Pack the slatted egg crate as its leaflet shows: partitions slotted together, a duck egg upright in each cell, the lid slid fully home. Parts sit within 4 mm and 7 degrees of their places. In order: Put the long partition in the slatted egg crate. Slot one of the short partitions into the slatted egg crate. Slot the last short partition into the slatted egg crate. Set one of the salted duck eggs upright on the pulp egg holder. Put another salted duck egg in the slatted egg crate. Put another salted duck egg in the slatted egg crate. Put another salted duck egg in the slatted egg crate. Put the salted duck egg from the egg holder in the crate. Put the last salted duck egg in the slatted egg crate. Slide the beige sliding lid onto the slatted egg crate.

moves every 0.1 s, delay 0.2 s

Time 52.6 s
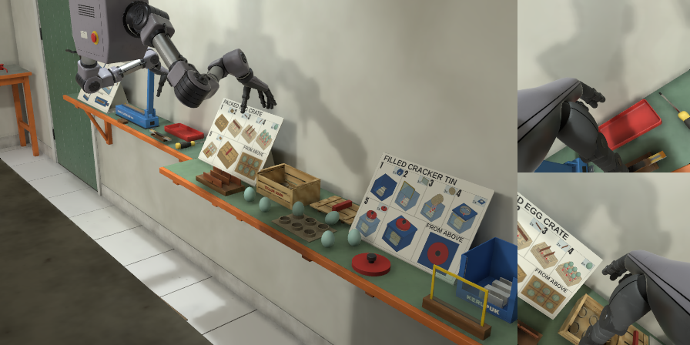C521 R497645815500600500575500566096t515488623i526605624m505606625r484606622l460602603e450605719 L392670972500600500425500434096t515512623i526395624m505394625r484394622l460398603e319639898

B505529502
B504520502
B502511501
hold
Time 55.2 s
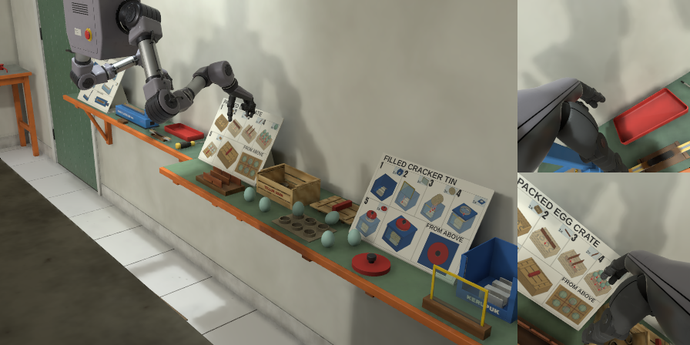C521 R483661830500600501576500565078t515500624i525593626m505594625r489540566l473538560e421627747 L382670987500600500425500433096t515512623i526395624m505394625r484394622l460398603e308639914

R481552499t500511500i499489500m500489500
R482551499500501500500t500511500i499490500m500489500
R483550499500502500500t500510500i499489500m500489500
R486541499t500510500i499489500m500489500
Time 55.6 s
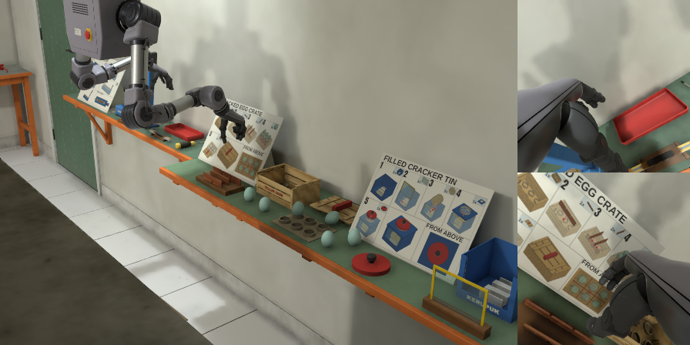C521 R475684829499600500577501564051t515513624i523579626m505580625r489540566l473538560e397638759 L382670987500600500425500433096t515512623i526395624m505394625r484394622l460398603e308639914

R489530499t500509500m500489500
R495517499t500509500i499494500m500495500
R498505500t500503500i500495500m500496500
Rt500503500m500498500
